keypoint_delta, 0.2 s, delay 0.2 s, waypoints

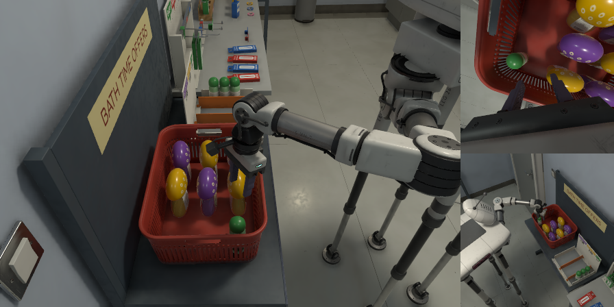R 11 646 579, -11 99 -8, -54 1 84, 53. Base. Camera 839, -2 68 73, 100 2 0

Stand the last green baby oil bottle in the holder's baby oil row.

R498508455505499500506501501 B500500500
